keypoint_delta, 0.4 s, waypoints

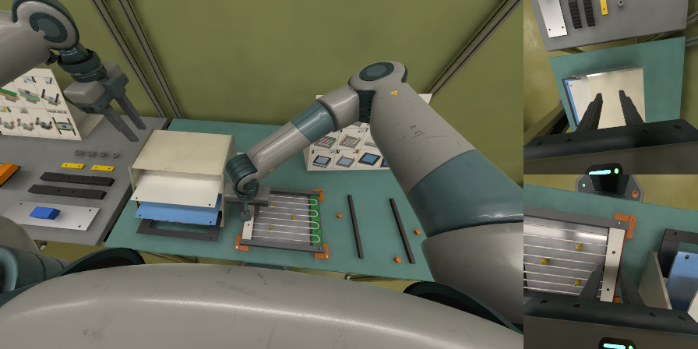R -41 604 225, 1 100 0, -99 1 10, 38. L -373 371 389, 0 100 0, 9 0 100, 40. Base. Head 6 57. Camera 638, 0 84 54, 100 0 0

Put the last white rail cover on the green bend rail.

R508455536494502486496500501 L500500500500500500500500500 B500500500 E499499
